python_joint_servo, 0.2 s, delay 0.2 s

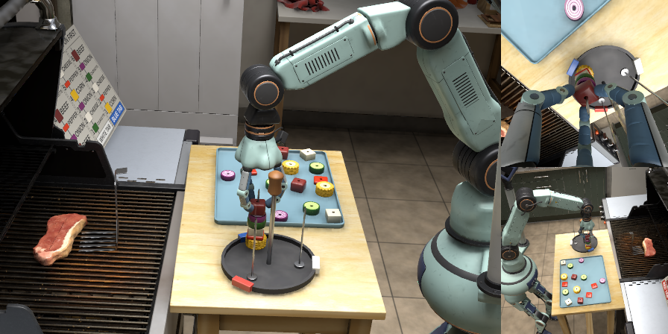R joints -33 20 92 -2 63 -103, 413 281 1067, -3 3 -100, -72 69 4, 35, tips 0 -26 146, 22 13 146, -22 13 146. Torso joints 281. Base. Camera 18 1499 1832, 28 -83 -47, -94 -35 6
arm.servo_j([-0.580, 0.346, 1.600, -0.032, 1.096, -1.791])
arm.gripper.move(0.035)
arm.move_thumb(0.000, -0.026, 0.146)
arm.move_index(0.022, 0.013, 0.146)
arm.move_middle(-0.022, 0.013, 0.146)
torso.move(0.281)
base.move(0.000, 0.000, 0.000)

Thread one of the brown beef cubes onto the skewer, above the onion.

arm.servo_j([-0.580, 0.344, 1.601, -0.032, 1.096, -1.791])
arm.gripper.move(0.037)
arm.move_thumb(0.000, -0.028, 0.146)
arm.move_index(0.024, 0.014, 0.146)
arm.move_middle(-0.024, 0.014, 0.146)
